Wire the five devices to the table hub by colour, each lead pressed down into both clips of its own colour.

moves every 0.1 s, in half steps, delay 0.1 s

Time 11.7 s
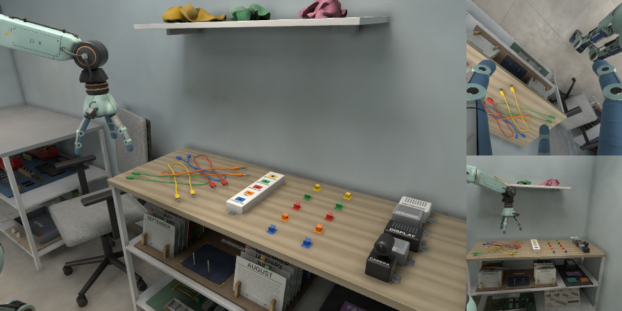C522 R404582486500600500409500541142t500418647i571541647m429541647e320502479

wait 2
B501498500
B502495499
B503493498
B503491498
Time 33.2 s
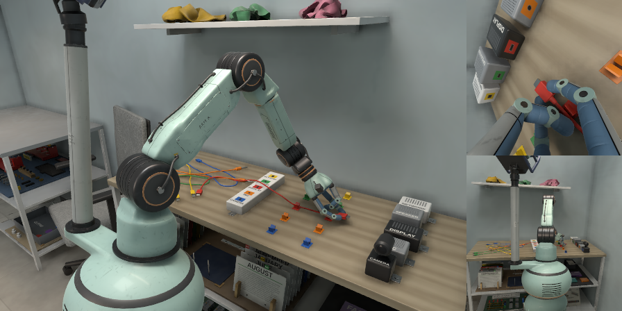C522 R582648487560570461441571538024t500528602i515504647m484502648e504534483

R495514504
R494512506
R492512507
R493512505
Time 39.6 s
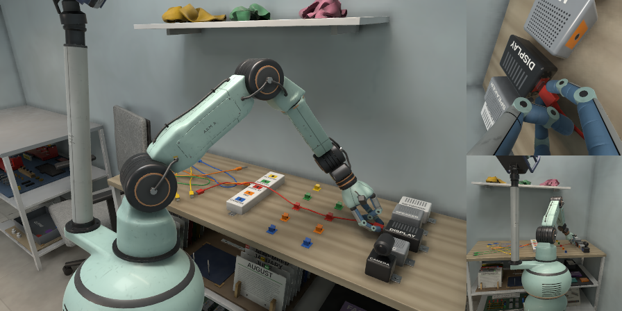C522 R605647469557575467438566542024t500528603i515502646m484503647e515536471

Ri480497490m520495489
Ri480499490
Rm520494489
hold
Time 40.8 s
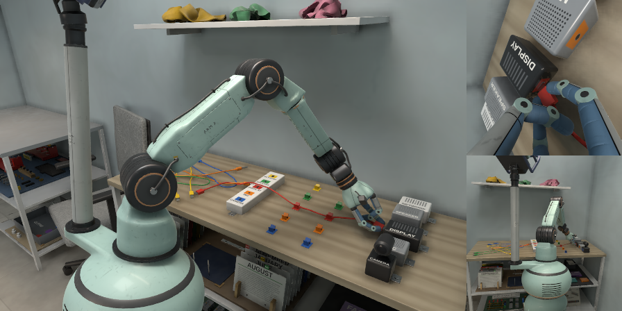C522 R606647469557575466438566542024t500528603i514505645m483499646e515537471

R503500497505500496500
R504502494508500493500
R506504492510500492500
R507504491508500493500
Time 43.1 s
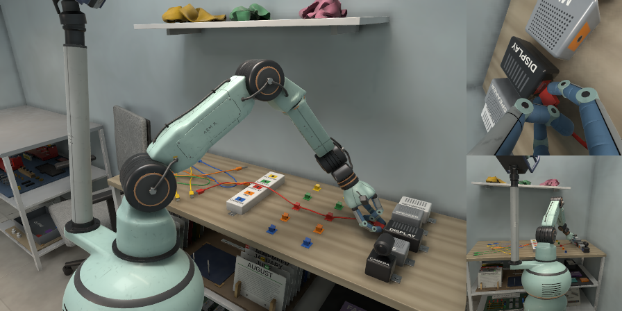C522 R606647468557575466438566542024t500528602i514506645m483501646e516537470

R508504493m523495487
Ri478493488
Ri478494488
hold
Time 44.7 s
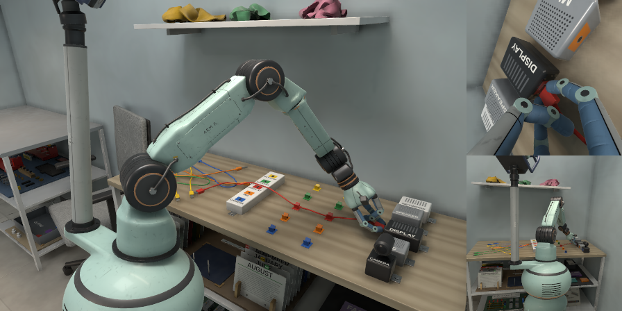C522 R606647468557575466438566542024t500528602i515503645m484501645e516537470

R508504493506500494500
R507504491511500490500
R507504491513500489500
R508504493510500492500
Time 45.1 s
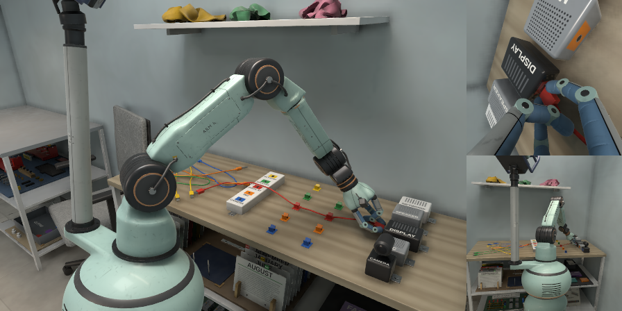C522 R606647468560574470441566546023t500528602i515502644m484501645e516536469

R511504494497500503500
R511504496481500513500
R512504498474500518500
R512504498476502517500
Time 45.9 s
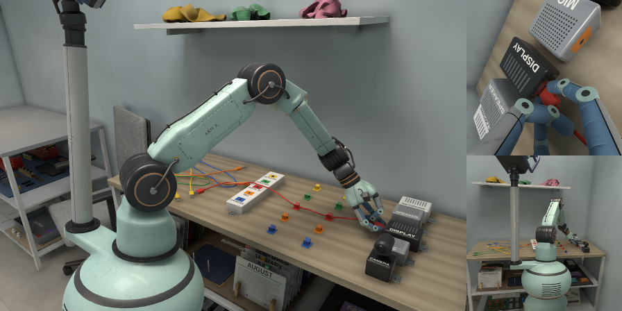C522 R607647468553575461435566538023t500528602i515504645m485501644e517539471

R509504490508500493500
R509506490508500493500
R509504490507500495500
hold
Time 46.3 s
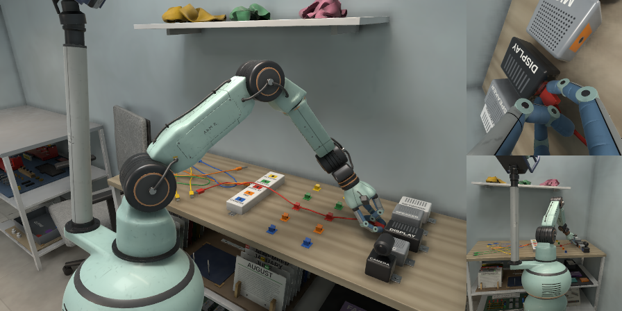C522 R607647468557575466438566542024t500528602i515503645m484501644e516538470

hold
R513506493
hold
hold
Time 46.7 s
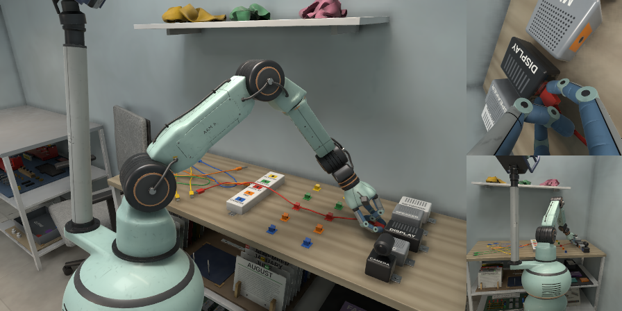C522 R607647468557575467438566543024t500528601i515503644m484501644e516537470

R502506499
R494506506
R488506513
R484502514
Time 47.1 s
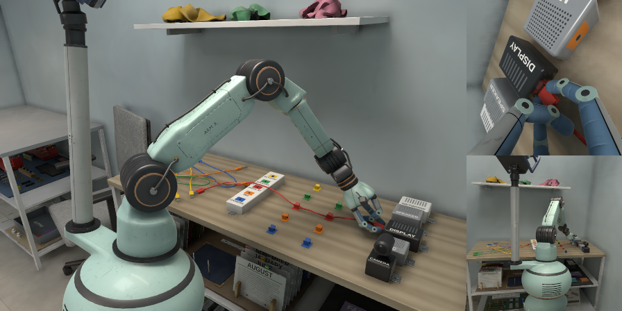C522 R606648469557575467438566543023t500528602i515502644m484499644e516537470

R488500508
R495500504
hold
hold
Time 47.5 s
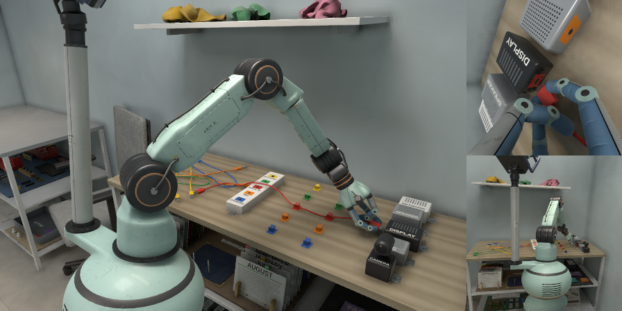C522 R604648471557575467438566543024t500528602i515502645m485496643e515536472

R500502500492498501500
R502504499485496501500
R503506501484496502500
R503506501482496502500
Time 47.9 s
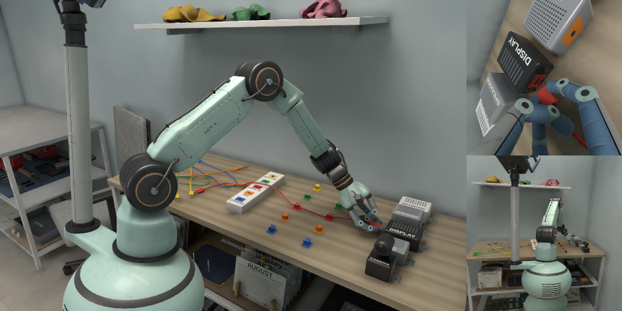C522 R604649471557573463437568537023t500528602i515502645m485496643e515538473

R502506499481496500500
R502504499483498500500
R500504500490498501500
R503500501
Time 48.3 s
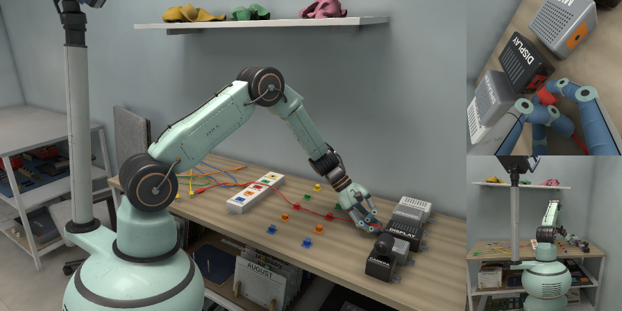C522 R604650470558568455436572526024t500528602i515502645m485496643e516542476

R504500499
R505500496
R506500494
R506500494
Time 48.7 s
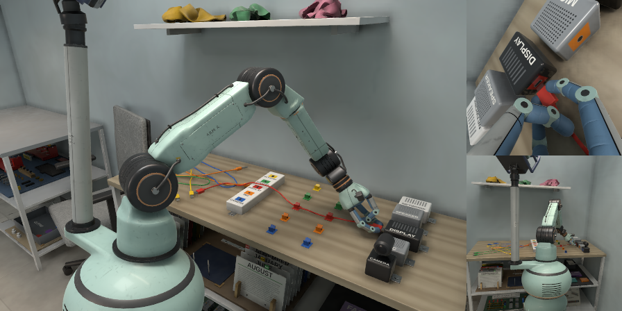C522 R605650470558568455435572526024t500528602i515502645m485496643e517542476

R507500495
R509500495
hold
hold
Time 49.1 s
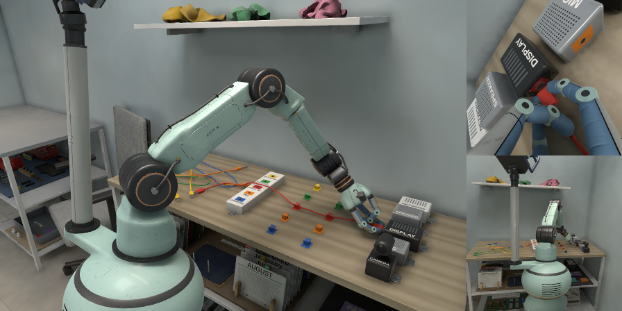C522 R606649469558568455435572526023t500528602i515504645m485496643e517543475

hold
R501502497
R496502501
R491502505
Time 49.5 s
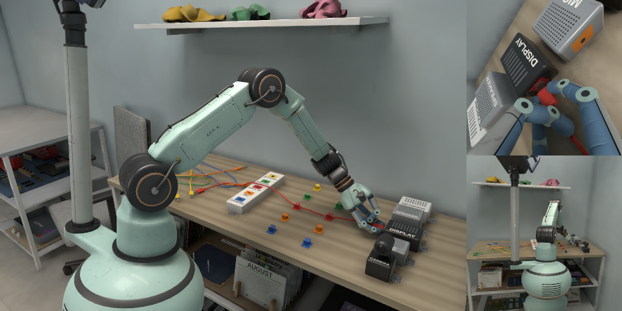C522 R606650469558568455435572526024t500528602i515504645m485496643e517543475

R489502506
R493500505
hold
hold
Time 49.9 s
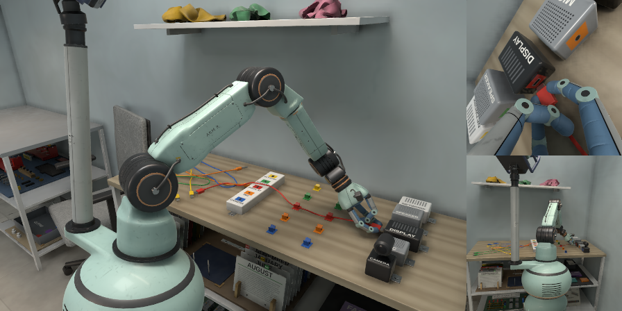C522 R604650470558568455435572526023t500528602i515504645m485495643e516542476

R498502501515500501500
R496504501529500503500
R496508499527500503500
R496514499516502503500
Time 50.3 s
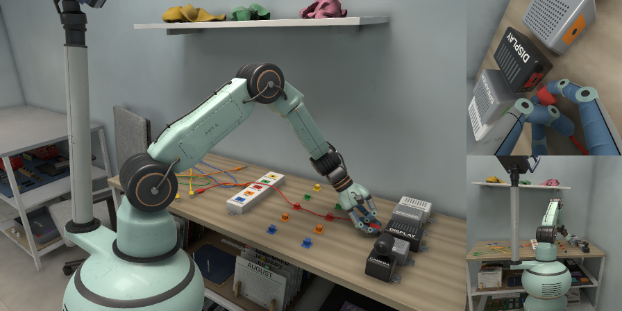C522 R604651471557574464435567535024t500528602i515504645m485495643e516539473

R496510501508500504500
R500504500503500501500
hold
R500500500
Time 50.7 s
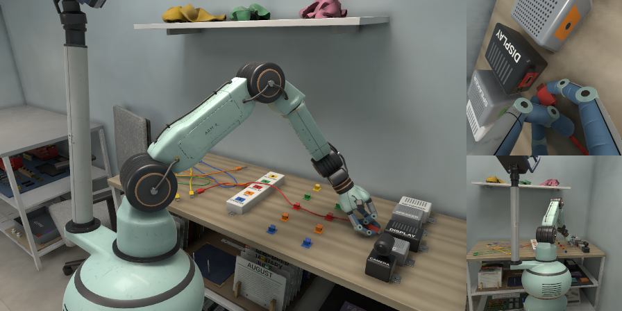C522 R603652471556577468434564539024t500528602i515504645m485495643e516539472

Ri496500497m502503497
Ri510506498m490506499
Rt500500499i510506498m490506498
Ri510506497m490506497
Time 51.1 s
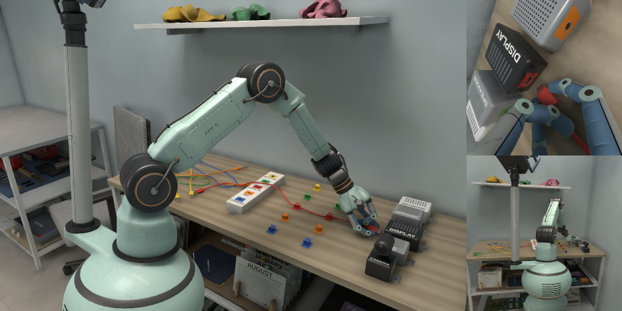C522 R603652471556577468434564539029t500528602i519506643m480498642e516539472

Rt500501500i506505502m492510502
Rt500500501i500502503m498508504
Rt500500501i496501504m501505504
Ri491501503m503501502
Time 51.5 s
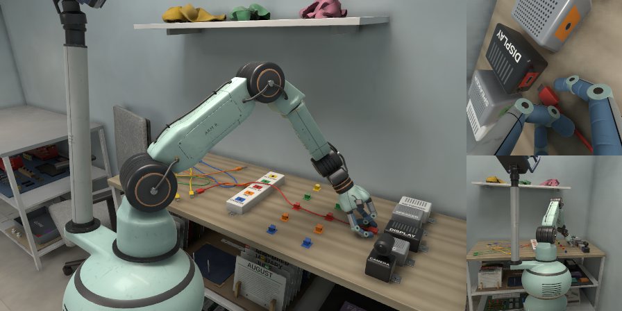C522 R603652471556577468434564539039t500528602i524510644m473508643e516539472

Ri490502503
Ri493506503
Ri499509503
Ri507513502
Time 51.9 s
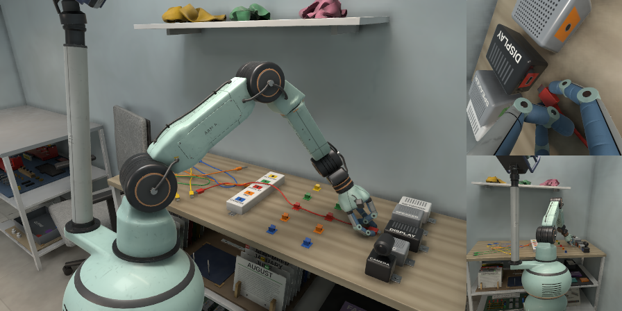C522 R603652471556576467434564538032t500528602i516507647m475508645e516538472

Ri510514500
R499502503i508512498
R488490508500508500500i510511498
R475476519500514500500i513510500
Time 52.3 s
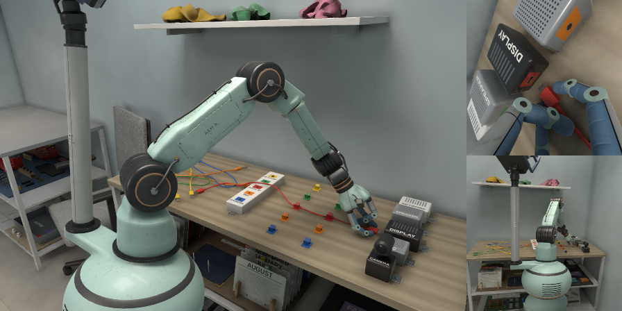C522 R603651471555576467434564539037t500528602i520514644m475508645e516538472

R464468530500512500500i509502502
R458468532500510500500i499495502m502502501
R461472529500508500500i493493502m503503502
R468478524501506502500i492494501
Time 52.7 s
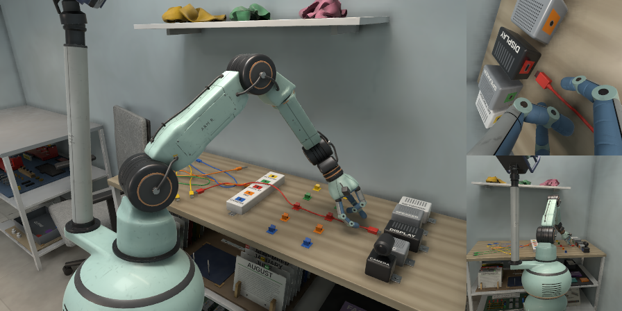C522 R595645477553576462438565545042t500528602i528517646m476510645e511534475

R482488515501504502500m502502501
R495496504500502500500
hold
Ri499500500
Ri491495500m508496500
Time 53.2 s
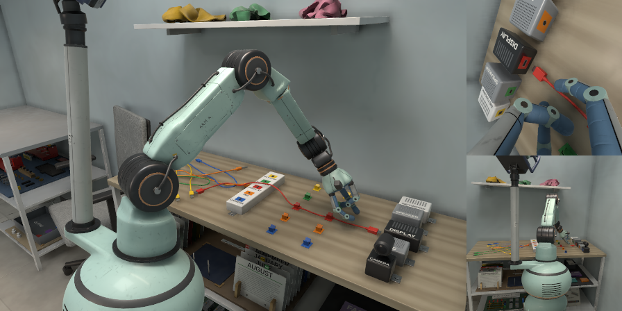C522 R592643480551577461439564546036t500528602i522512647m478512647e508531476

Ri490494500m510495500
hold
hold
Ri498499500
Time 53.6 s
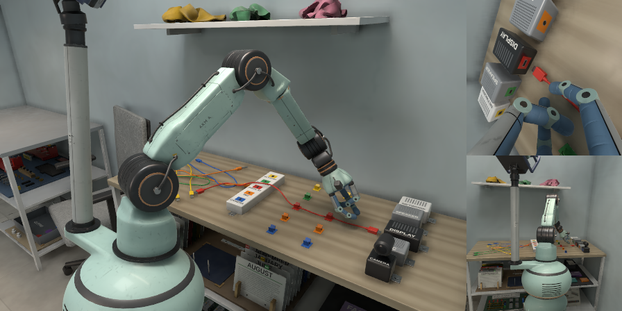C522 R592643480551577461439564546024t500528602i514508647m486508647e508531476

hold
hold
hold
hold
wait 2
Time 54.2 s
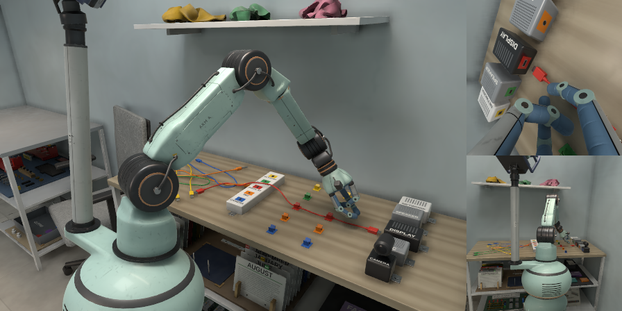C522 R592643480551577461439564546021t500528602i512507647m488507647e508531476

hold
R516514490
R531526480500502500500
R531530480
R521530486
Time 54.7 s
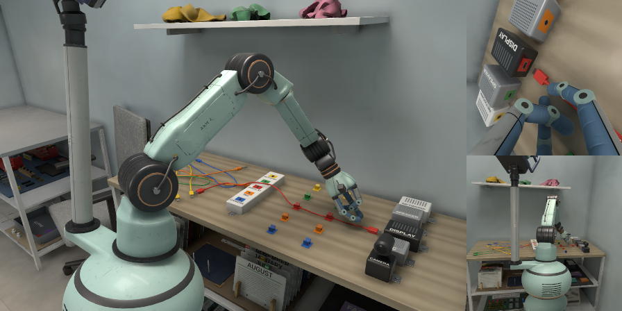C522 R595645478551577461439564547021t500528602i512507647m488507647e510534476

R512528492
R509526495
R505516496
hold
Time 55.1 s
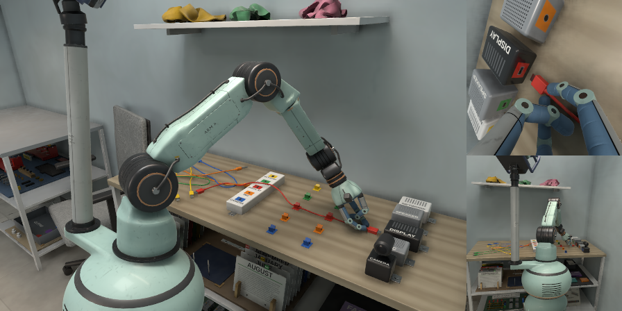C522 R598652475551577461439564547021t500528602i512507647m488507647e514539476

Ri500501500
Ri501502500m499501501
Ri495499500m505497501
Ri491497500m510495500
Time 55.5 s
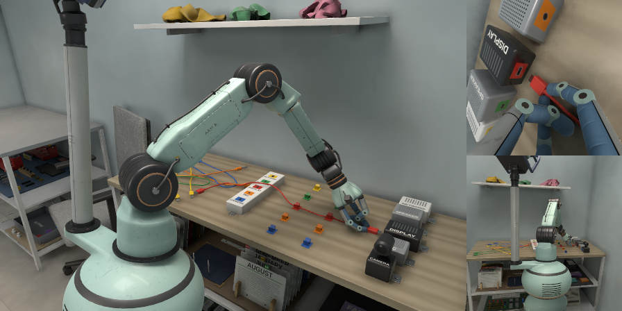C522 R599652475551577461439564547020t500528602i511506646m489506646e515540476

Ri489495499m511495499
Ri488495498m513495497
Ri486496496m514497494
R502502499i486498493m515500492
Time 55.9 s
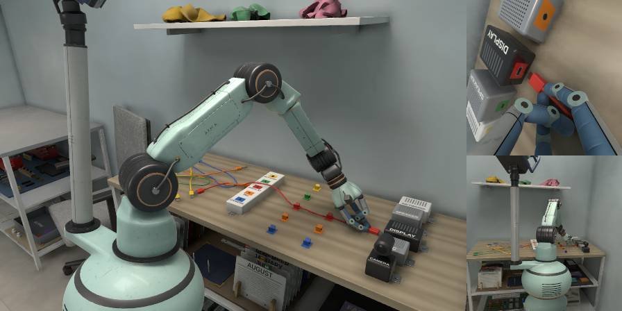C522 R599652475551577461439564547015t500528602i508503649m491502649e515540476

Ri489502494m510506495
Rt500500499i494507496m507511496
hold
hold
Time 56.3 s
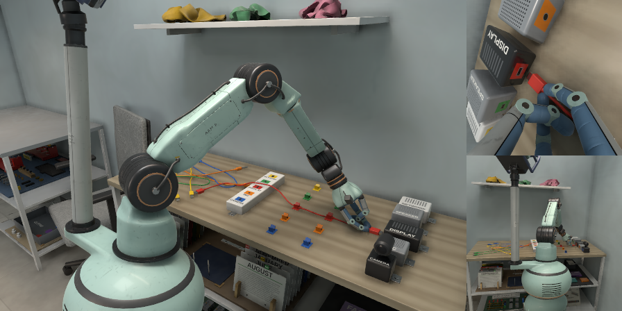C522 R599652475551577461439564547015t500528602i508504648m491504648e515540476

hold
hold
R498490501
R498474501
